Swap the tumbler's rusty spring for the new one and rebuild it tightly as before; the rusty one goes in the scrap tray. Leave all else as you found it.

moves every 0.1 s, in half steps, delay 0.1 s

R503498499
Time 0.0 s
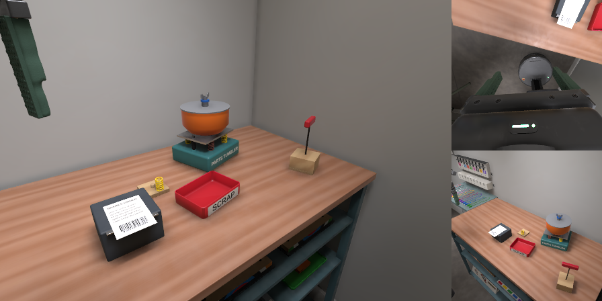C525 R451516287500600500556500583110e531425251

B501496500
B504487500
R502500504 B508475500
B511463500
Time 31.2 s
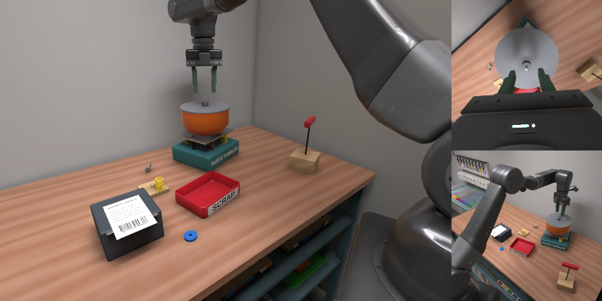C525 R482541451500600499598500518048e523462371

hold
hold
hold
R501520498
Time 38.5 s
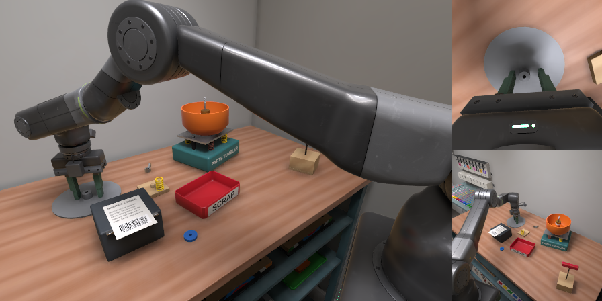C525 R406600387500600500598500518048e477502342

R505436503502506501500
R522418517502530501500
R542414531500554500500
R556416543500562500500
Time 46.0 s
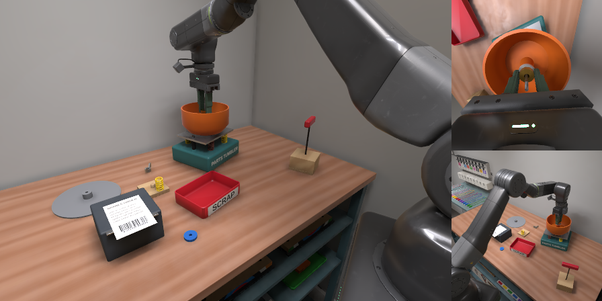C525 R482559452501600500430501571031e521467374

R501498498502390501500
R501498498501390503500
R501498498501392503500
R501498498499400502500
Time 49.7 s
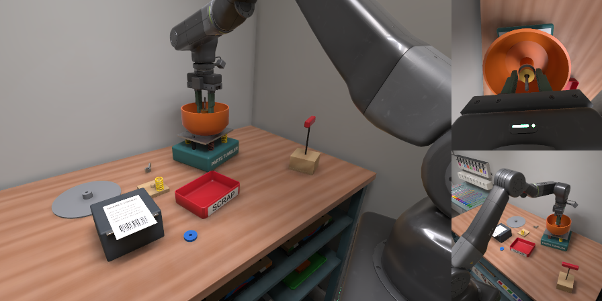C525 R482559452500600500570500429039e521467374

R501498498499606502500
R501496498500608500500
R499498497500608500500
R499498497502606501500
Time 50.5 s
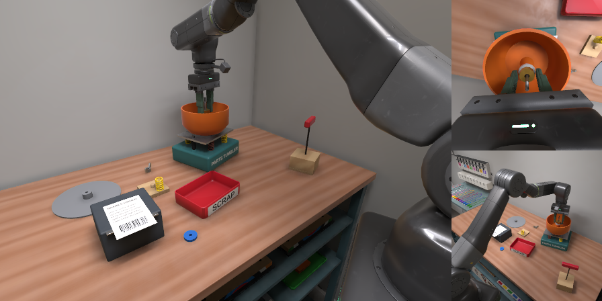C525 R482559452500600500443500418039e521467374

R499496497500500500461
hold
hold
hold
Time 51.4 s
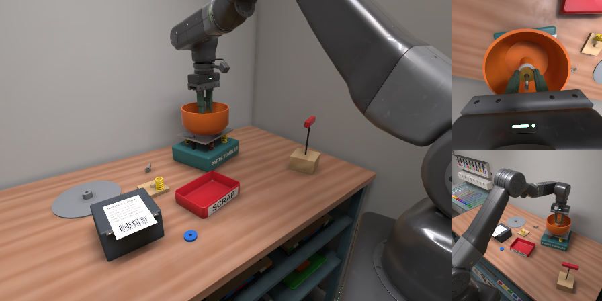C525 R482558452500600500448500415029e521467374

R502498497500396500500
R501498498500394500500
R501498498500394500500
R501498498502392501500
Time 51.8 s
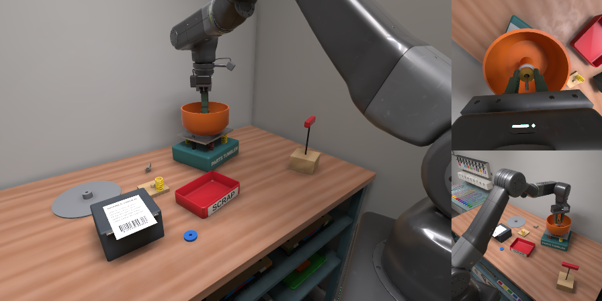C525 R482558452500600500523500403029e521467374

R501498498502392501500
R501498498502394501500
R501498498502394501500
R501498498502392501500
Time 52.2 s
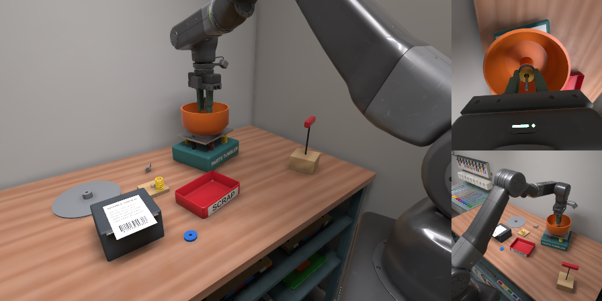C525 R482558452500600500587500450029e521467374

R501498498502392501500
R501498498502392501500
R501498498502392501500
R501498498502394501500
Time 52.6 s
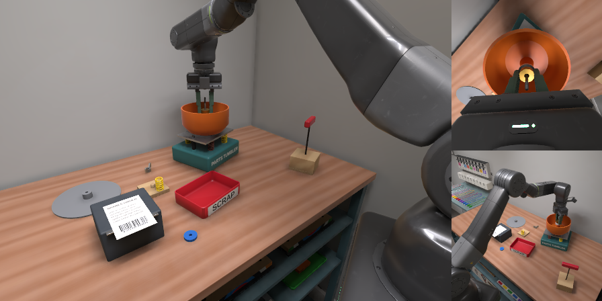C525 R482558452500600500595500530029e521467374

R501498498502394501500
R501498498502392501500
R501498498500392500500
R501498498500392500500
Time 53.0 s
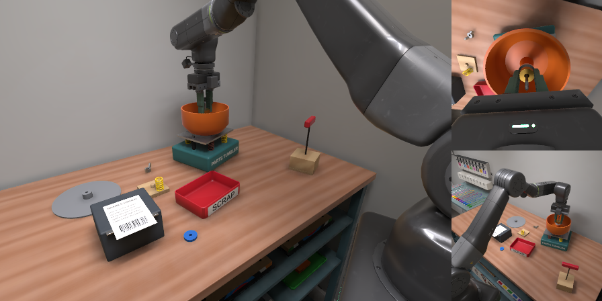C525 R482558452500600500543500590029e521467374

R501498498502392501500
R501498498502394501500
R501498498502394501500
R501498498502392501500
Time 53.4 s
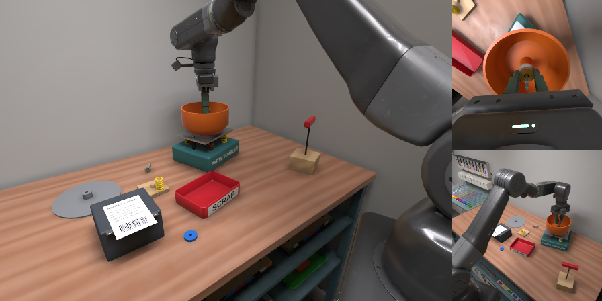C525 R482558452500600500473500596029e521467374

R501498498502392501500
R501498498502392501500
R501498498502394501500
R501498498502394501500
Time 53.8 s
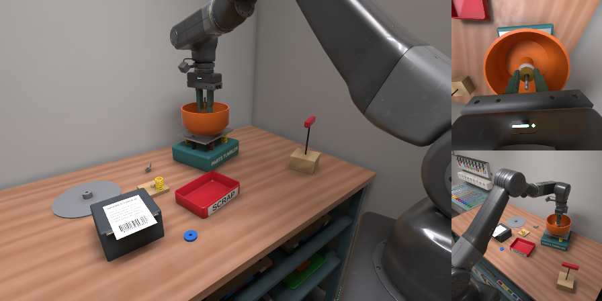C525 R482558452500600500411500545029e521467374

R501498498500392500500
R501498498500400500500
R501498498502438501500
hold
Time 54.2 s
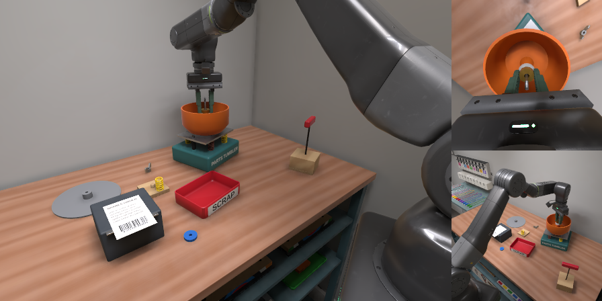C525 R482558452500600500407500463029e521466374

hold
hold
R502498497500500500510
hold
hold
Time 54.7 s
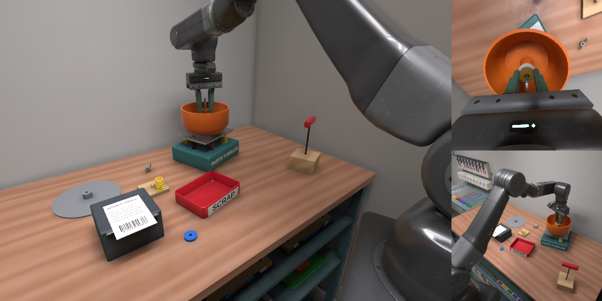C525 R482558452500600500409500459029e521467374

hold
R499498497
hold
R499498497500524500500
R501498498502568501500
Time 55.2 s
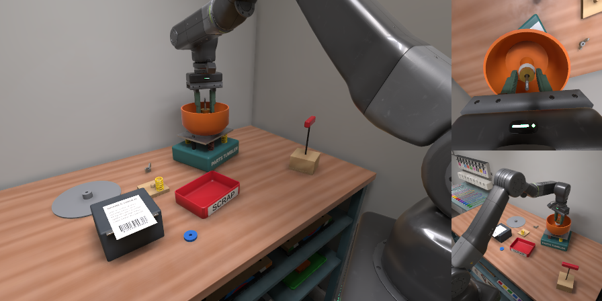C525 R482558452500600500409500459039e521466374

R501498498502598501500
R501498498500606500500
R499498497500606500500
R500498496500606500500
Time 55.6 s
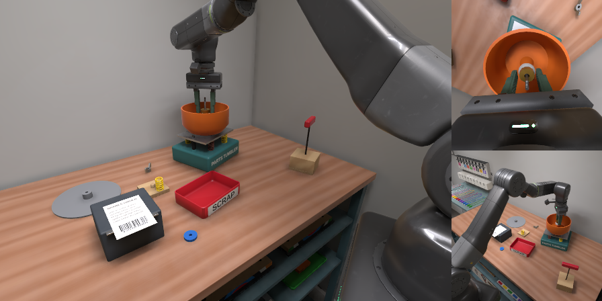C525 R482558452500600500405500532039e521466374

R502498497500608500500
R501498498500608500500
R501498498500606500500
R499498497500606500500
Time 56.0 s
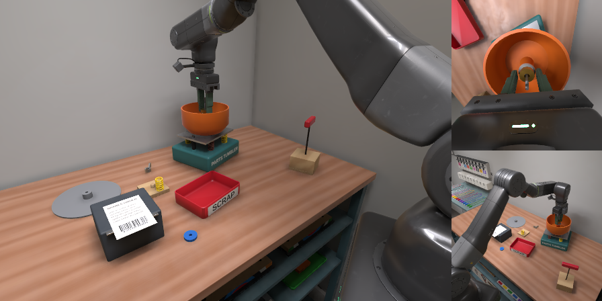C525 R482558452500600500450500587039e521466374

R500498496500608500500
R502498497502608501500
R501498498502606501500
R501498498499606502500
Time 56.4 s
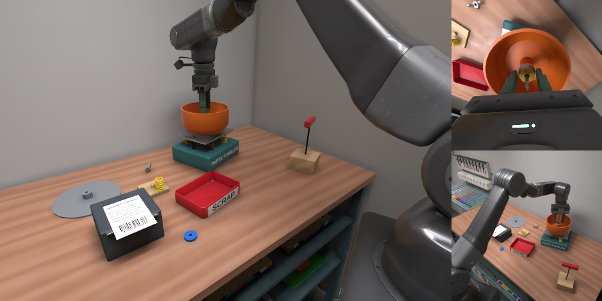C525 R482558452500600501539499592039e521466374

R499498497499608502500
R501498498500608500500
R502498497500606500500
R500498496500606500500
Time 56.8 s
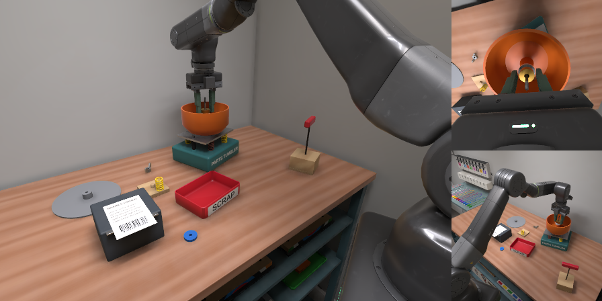C525 R482558452500600500590500543039e521466374

R499498497500608500500
R501498498500608500500
R501498498500608500500
R501498498502606501500
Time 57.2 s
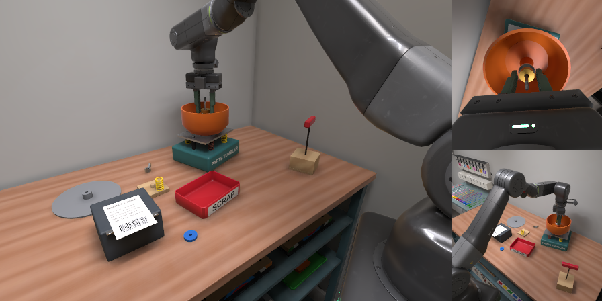C525 R482558452500600500589500454039e521467374

R500498496502606501500
R500496496499608502500
R501498498499608502500
R501500498500606500500
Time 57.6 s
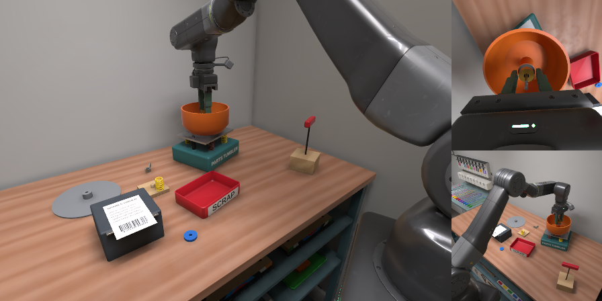C525 R482558452500600500536500407039e521466374

R501498498500606500500
R499496497500608500500
R502498497500584500500
R502498497500538500500
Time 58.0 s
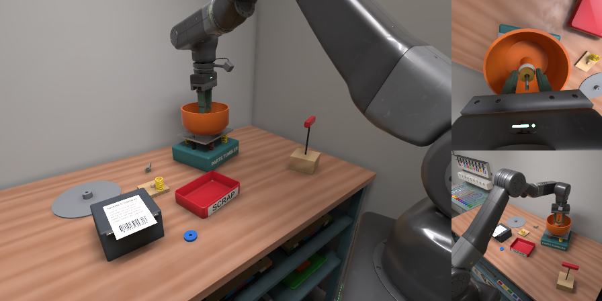C525 R482558452500600500456500410039e521467374

hold
hold
R499498497502500501461
hold
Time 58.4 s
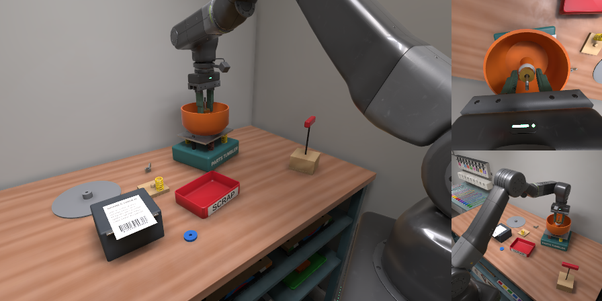C525 R482558452500600500442500419039e521466374

hold
hold
hold
hold
R501498498501476498500
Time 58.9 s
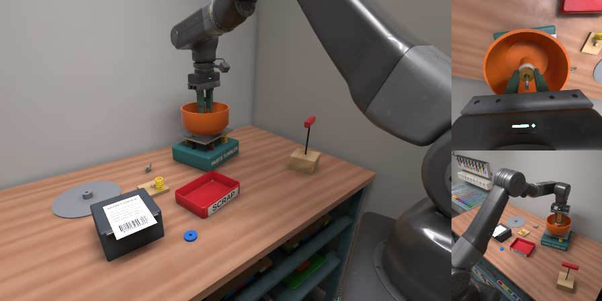C525 R482558452499600500442500419030e521466374

R501498498501432498500
R501498498501402498500
R501498498501394498500
R501498498501392498500
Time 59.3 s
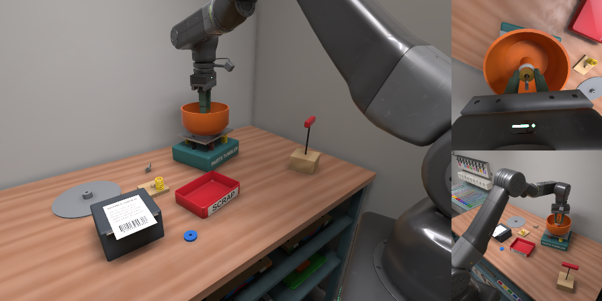C525 R482558452499600500482500402030e521466374

R501498498501392498500
R501498498503394499500
R501498498503394499500
R501498498503392499500
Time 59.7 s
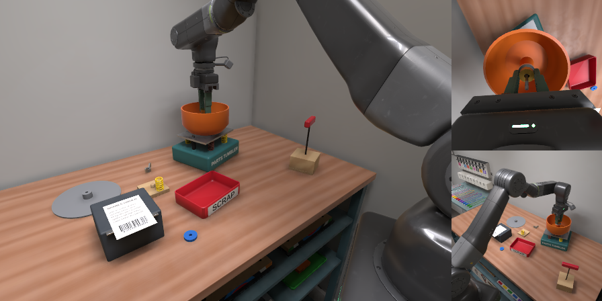C525 R482558452500600499568500426030e521467374

R501498498503392499500
R501498498503392499500
R501498498502392501500
R501498498502394501500
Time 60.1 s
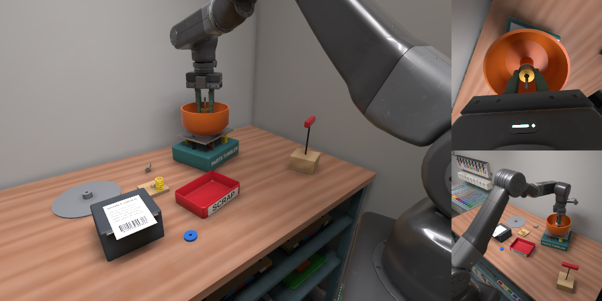C525 R482558452500600499600500500030e521467374

R501498498502394501500
R501498498502392501500
R501498498502392501500
R501498498502392501500
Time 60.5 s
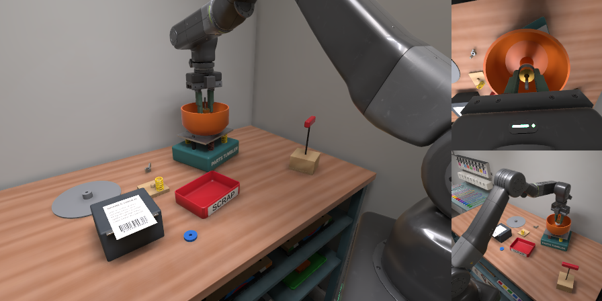C525 R482558452500600500575500566030e521467374

R501498498502394501500
R501498498502394501500
R501498498500392500500
R501498498500392500500
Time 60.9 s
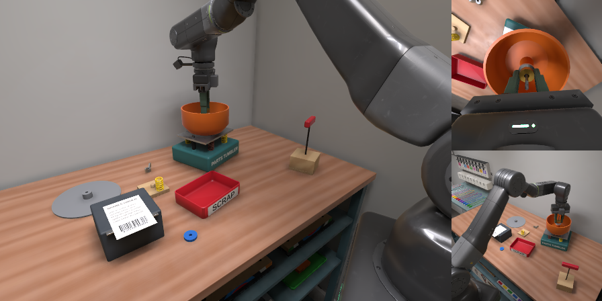C525 R482558452500600500493500600030e521467374

R501498498502392501500
R501498498500392500500
R501498498500394500500
R501498498500394500500
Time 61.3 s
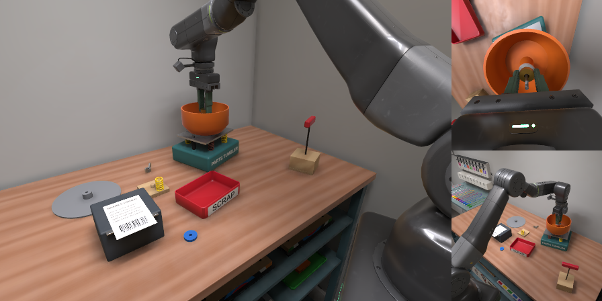C525 R482558452500600500422500562030e521466374

R501498498500392500500
R501498498500392500500
R501498498500392500500
R501498498500418500500
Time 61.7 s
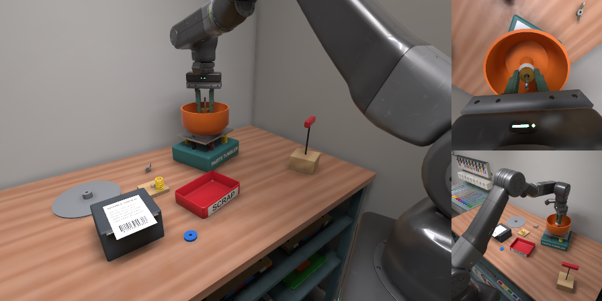C525 R482558452500600500400500495030e521466374

R501498498500462500500
R501498498500490500500
hold
hold
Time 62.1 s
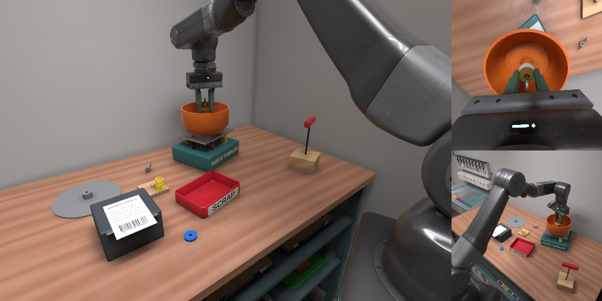C525 R482558452500600500409500459030e521466374

R501498498500500500510
R501498498500500500509
hold
hold
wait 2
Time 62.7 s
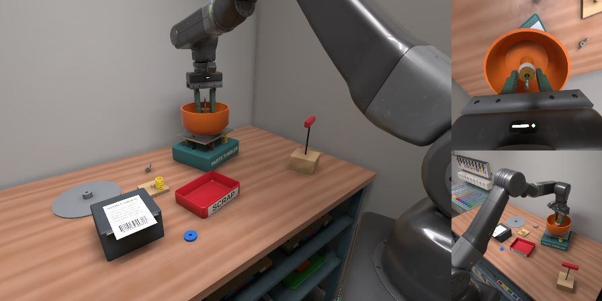C525 R482558452500600500409500459039e521466374

R500498496500524500500
R500498496500568500500
R500498496500598500500
R501498498500606500500
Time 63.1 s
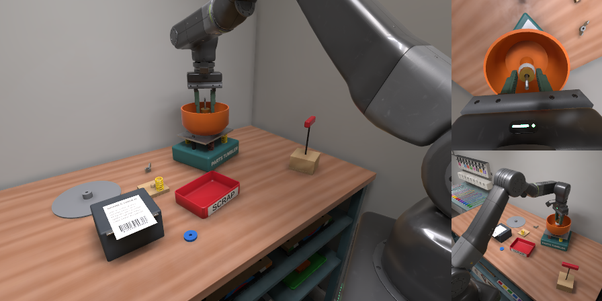C525 R482558452500600500400500502039e521466374

R501498498500608500500
R501498498500608500500
R500498496500606500500
R500498496500606500500
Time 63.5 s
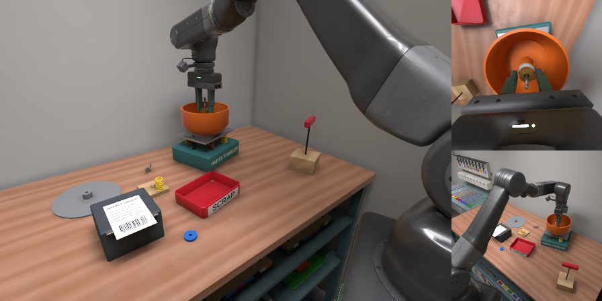C525 R482558452500600500433500575039e521466374

R501498498500608500500
R501498498500608500500
R501498498500608500500
R499498497500606500500
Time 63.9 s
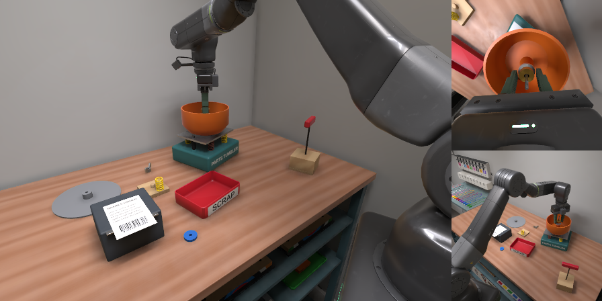C525 R482558452500600500510500600039e521466374

R500498496500606500500
R502498497500608500500
R501498498502608501500
R501498498502606501500
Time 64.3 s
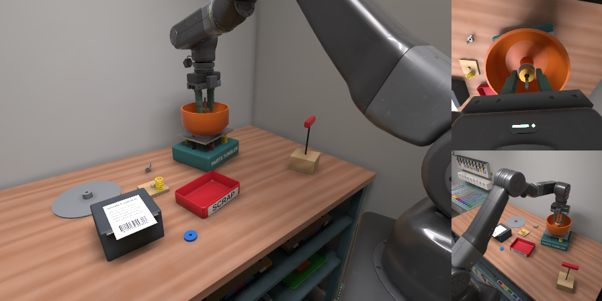C525 R482558452500600500573500568039e521466374

R499498497499606502500
R501498498499608502500
R502498497500608500500
R502498497500606500500
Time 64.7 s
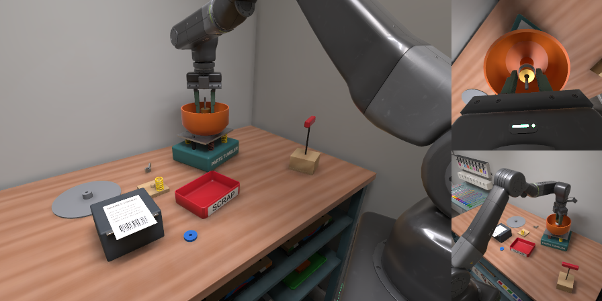C525 R482558452500600500600500493039e521466374

R499498497500606500500
R501498498500608500500
R499498497500608500500
R502498497500608500500
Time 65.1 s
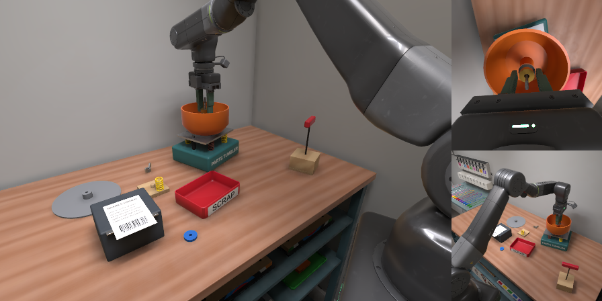C525 R482558452500600500554500416039e521466374

R502498497502606501500
R501498498502606501500
R499498497500606500500
R499498497499608502500
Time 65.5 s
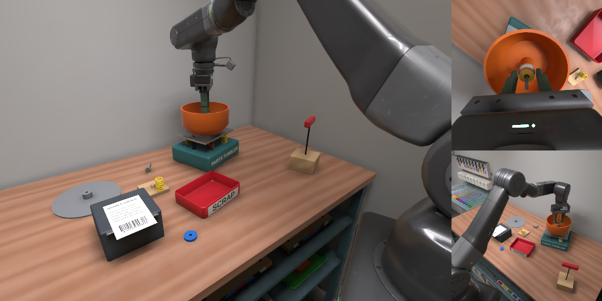C525 R482558452500600500486500401039e521466374

R499498497502584501500
R502496497500538500500
R502498497500508500500
R501498498
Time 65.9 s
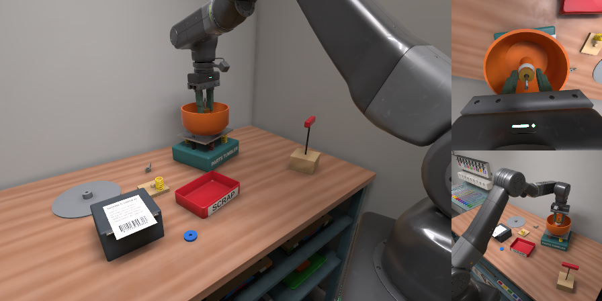C525 R482558452500600500442500419039e521466374

R499498497500500500461
hold
hold
hold
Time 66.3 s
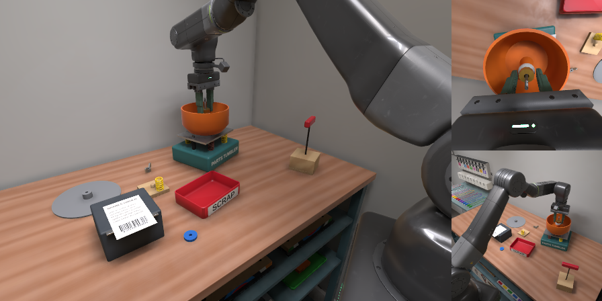C525 R482558452500600500442500419031e521466374

hold
hold
R502498497500476500500
R502498497500432500500
R502498497500402500500
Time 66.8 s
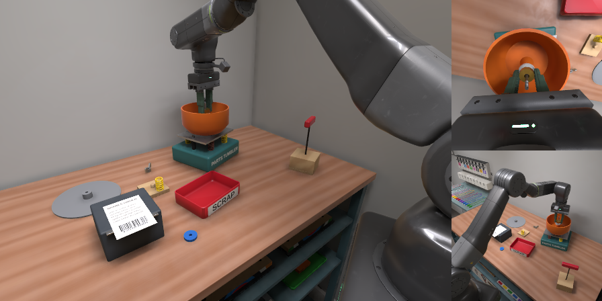C525 R482558452500600500454500411031e521466374

R501498498500394500500
R501498498500394500500
R501498498502392501500
R501498498502392501500
